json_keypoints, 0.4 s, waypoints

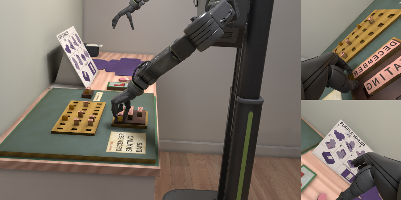R 476 -352 1100, 0 0 -100, 100 0 0, 81, tips 13 -10 103, 18 89 104, 3 90 105, -11 90 102, -24 88 86. L 437 316 848, -1 2 -100, -100 -4 1, 6, tips 13 -25 104, 13 -51 105, 5 -38 53, -9 -35 47, -18 -35 42. Base. Camera 359 1654 1343, -2 -95 -30, -100 0 6
{"right": {"points": [475.8, -352.0, 1220.3, 425.3, -351.9, 1100.4, 525.9, -352.0, 1100.2], "thumb": [12.5, -10.4, 103.3], "index": [17.7, 89.0, 104.3], "middle": [3.3, 89.6, 105.3], "ring": [-10.5, 89.9, 102.2], "little": [-23.7, 87.8, 85.8]}, "left": {"points": [438.0, 313.3, 968.1, 424.0, 315.0, 848.2, 450.4, 316.0, 848.0], "thumb": [13.3, -25.5, 104.4], "index": [13.3, -51.2, 104.8], "middle": [5.4, -37.9, 52.5], "ring": [-8.6, -35.4, 46.7], "little": [-18.3, -35.1, 42.4]}, "base": [0.0, 0.0, 0.000]}

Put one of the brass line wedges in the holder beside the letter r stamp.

{"right": {"points": [475.6, -352.4, 1220.4, 425.1, -352.1, 1100.5, 525.7, -352.1, 1100.3]}, "left": {"points": [437.9, 313.4, 967.6, 423.5, 315.2, 847.7, 450.6, 316.2, 847.5], "thumb": [13.3, -24.4, 104.4], "index": [13.4, -52.3, 104.9], "ring": [-8.9, -34.8, 47.2], "little": [-18.0, -35.1, 42.3]}, "base": [0.1, -0.2, 0.000]}
